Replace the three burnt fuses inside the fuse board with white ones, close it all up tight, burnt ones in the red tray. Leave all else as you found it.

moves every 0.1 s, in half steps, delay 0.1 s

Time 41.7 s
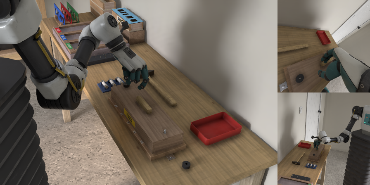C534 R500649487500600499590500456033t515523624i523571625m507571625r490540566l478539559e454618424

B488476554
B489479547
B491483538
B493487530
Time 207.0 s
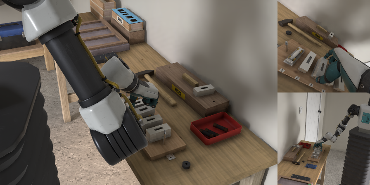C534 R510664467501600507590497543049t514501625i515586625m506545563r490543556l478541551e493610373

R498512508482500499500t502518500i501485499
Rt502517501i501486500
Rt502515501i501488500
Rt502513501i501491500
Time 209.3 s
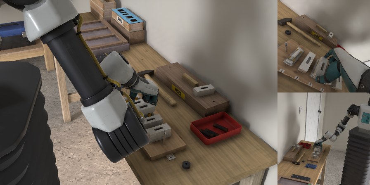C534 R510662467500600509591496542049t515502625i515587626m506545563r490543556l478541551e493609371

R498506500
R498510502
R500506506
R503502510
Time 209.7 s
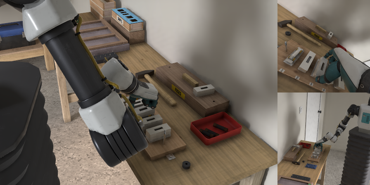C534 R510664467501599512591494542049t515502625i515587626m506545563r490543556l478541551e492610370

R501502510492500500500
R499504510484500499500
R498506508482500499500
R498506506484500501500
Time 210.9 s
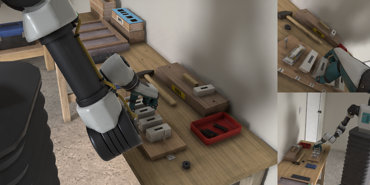C534 R510666468500600499591500542049t515502625i515587625m506545563r490543556l478541551e490613377

Rt500519500
hold
hold
R498500500498502500500
R498494500t500517500i502483499
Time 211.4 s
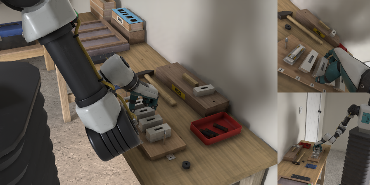C534 R510666468500600499591500542049t515502625i515587625m506545563r490543556l478541551e490613377

R498486500
R498476500i501484499
R498472500
R496478500t500516500
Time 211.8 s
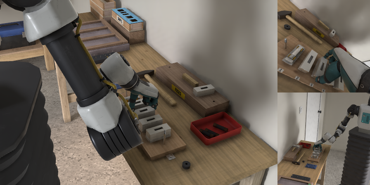C534 R510663468500600499591500542049t514501625i515587625m506545563r490543556l478541551e492612377

R496490500t500514501i501485500
Ri501487500
Rt501512501i501488500
Rt501518500i501484499
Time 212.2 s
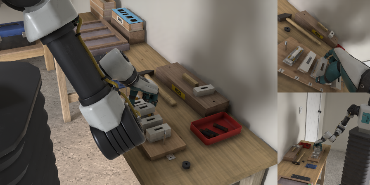C534 R510662468500600499591500542050t514501625i516587626m506545563r490543556l478541551e492612377

Rt502528499i501474497
R498496500504500500500t502530499i502473497
R498496498508500502500t502529498
R498498494514500501500t502525499i502474497
R498500492516500499500i501475497
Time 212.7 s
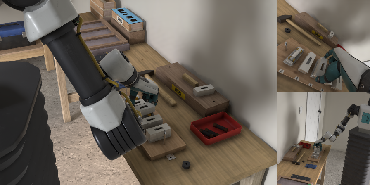C534 R510662468500600505591498541049t514502625i516587626m506545563r490543556l478541551e493610374

R498498492514500499500t502524499
R496498496512502501500t502523499i501476497
R496504500i501477498
R498510502502500500500t501521500i501480499
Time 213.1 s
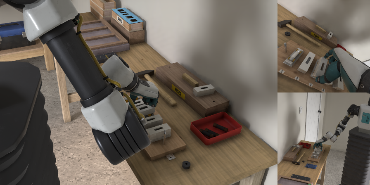C534 R510663466500599513591495540049t515501625i515586625m506545563r490543556l478541551e494609370

R500506508t501518500i501483499
R503502510t501516500i501485499
R501502510492500498500i501484499
R498502508484500499500
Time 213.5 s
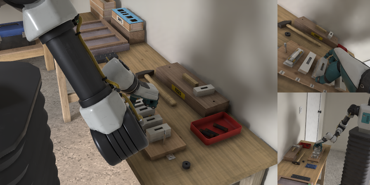C534 R510664468500599513591495541050t515500624i515586625m506545563r490543556l478541551e493610372

R498504508480500499500t501514501i501489500
R498506506482500501500t501511501i501492500
R498504504t501508501i501493500
Rt501510501
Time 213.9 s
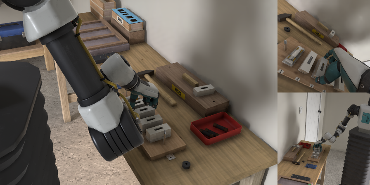C534 R510666468499600500591501541050t515500624i515586626m506545563r490543556l478541551e491613377

R498498500t501515501i500489500
Rt501518501i501487500
R498496500t501519500i501485499
R498492502t501521500i501482499
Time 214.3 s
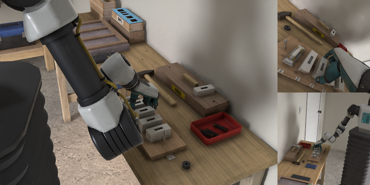C534 R510666468499600500591501541050t515501625i516587626m506545563r490543556l478541551e491613377

R498486502t501524499i501478498
R498478502t501522499i501479498
R498474500t501520500i501480499
R498476500t501519500i501481499
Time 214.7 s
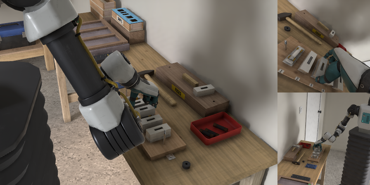C534 R510663468499600500591501541049t515502624i515587626m506545563r490543556l478541551e493611377

R498482500t501516500i501484499
R498490502498500500500t501515500i501485499
Rt500514500
Rt500513501i501487500
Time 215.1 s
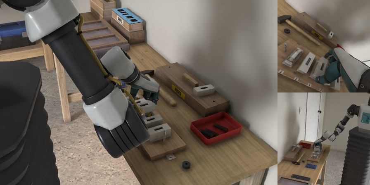C534 R510660468499600499591501541050t515501624i515587625m506545563r490543556l478541551e494611378

Rt500511501i500490500
R498498500t500507501i500494500
R498500498504500500500t500510501i500492500
R496502496510500499500t501516501i501486500r500500501
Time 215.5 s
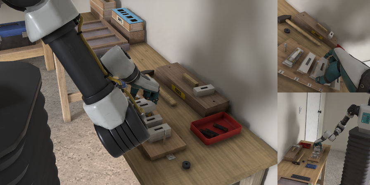C534 R510661468499600501591500541050t515501625i515587626m506545563r490543556l478541551e494611377

R496504492518500499500t501522500i501481499
R495508490522498499500t501524499i502478498
R495508490520498501500t501527498i502474497r500500499
R496504494514500501500t501526499
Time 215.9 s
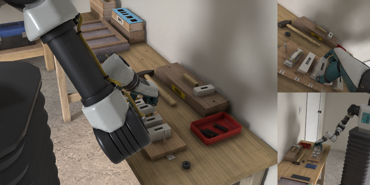C534 R510662467499599514591495542049t515502625i515587626m506545563r490543556l478541551e495608369

R498506498508500500500t501523500i502476498
R498510502t501519500i501479499
R500506506t501518500i501481499
R503502510498500500500t501520500
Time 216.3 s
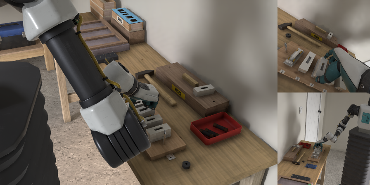C534 R510664467500598517591493541049t515502625i515587626m506545563r490543556l478541551e494608368

R501502510490500501500t501523499i502478498
R498502508484500499500t501525499i502477498
R498504508482500499500t501523500i501478498
R498506506484500501500t501521500i501480498
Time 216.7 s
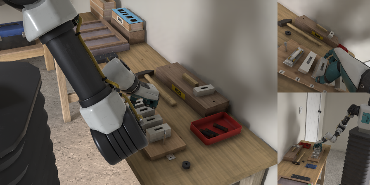C534 R510665468499600507591498542049t515501625i515586626m506545563r490543556l478541551e493610373

R498504504490500501500t501519500i501481499
Ri502482499
Rt501518500i501483499
Rt501517500i501484499
hold
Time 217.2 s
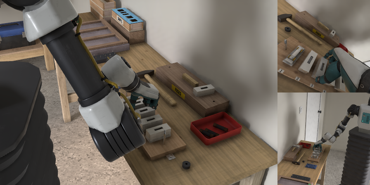C534 R510666468499600504591499542050t515501624i515586626m506545563r490543556l478541551e492611375

R498500502498500500500t501516500i501485499
R498504502t501515500i501486499
R498506500t501514501i501487500
R498506500t500511501i500490500
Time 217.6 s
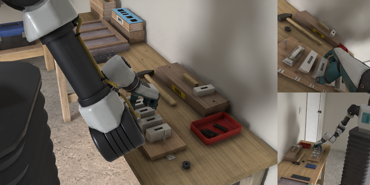C534 R510666468499600503591500542050t515500624i515586625m506545563r490543556l478541551e491612375

R498506500t500508501i500493500
Rt500507501i500494500
Rt501510501i501493500
Rt501512501i501492500
Rt501510501i501493500
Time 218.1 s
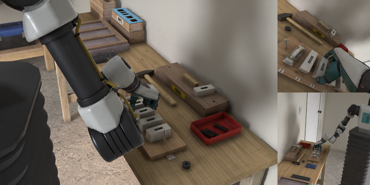C534 R510667468499600503591500542051t515500624i515587625m506545563r490543556l478541551e491612375

Rt500503500i500498500
Rt500498500i500501500
Rt500496500i500503500
Rt500495500i500505500
Rt500493500i500512500m500499505r500500503l500500503
Rt500498500i500509500m500498507r500499504l500499503
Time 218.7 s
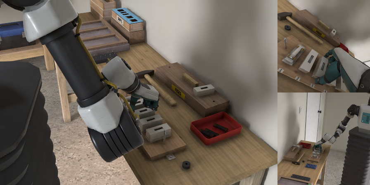C534 R510668468499600503591500542061t515494624i515595626m506544564r490543557l478541552e491612375

Rm500498507r500498507l501498506
R498496502m500500506r500499504
R498486502m500501504r499501503l500500503
R500474502m500501503r500500502l500500502
